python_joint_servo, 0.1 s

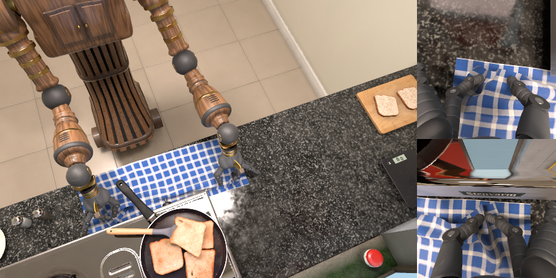R joints 26 -9 78 -3 -74 86, 709 -140 38, 49 10 -86, 12 -99 -5, 1, tips 0 -13 145, 23 100 131, 0 6 147, -23 96 135. L joints 32 12 65 15 -68 85, 737 343 20, 50 -2 -87, 0 -100 3, 43, tips 0 48 145, 23 -102 129, 0 -13 147, -23 -100 131. Torso joints 828. Camera 976 55 1257, -32 20 -93, 37 93 7
right.servo_j([0.459, -0.158, 1.353, -0.055, -1.292, 1.498])
right.gripper.move(0.001)
right.move_thumb(0.000, -0.013, 0.145)
right.move_index(0.023, 0.100, 0.131)
right.move_middle(0.000, 0.006, 0.147)
right.move_ring(-0.023, 0.096, 0.135)
left.servo_j([0.551, 0.213, 1.142, 0.256, -1.187, 1.476])
left.gripper.move(0.043)
left.move_thumb(0.000, 0.048, 0.145)
left.move_index(0.023, -0.102, 0.129)
left.move_middle(0.000, -0.013, 0.147)
left.move_ring(-0.023, -0.100, 0.131)
torso.move(0.828)

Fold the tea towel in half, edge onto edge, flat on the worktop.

right.servo_j([0.459, -0.159, 1.353, -0.056, -1.292, 1.497])
right.gripper.move(0.000)
right.move_thumb(0.000, -0.012, 0.145)
right.move_middle(0.000, 0.004, 0.146)
right.move_ring(-0.023, 0.101, 0.130)
left.servo_j([0.552, 0.220, 1.137, 0.263, -1.185, 1.473])
left.gripper.move(0.023)
left.move_thumb(0.000, 0.035, 0.144)
left.move_index(0.023, -0.099, 0.132)
left.move_middle(0.000, 0.002, 0.141)
left.move_ring(-0.023, -0.100, 0.132)
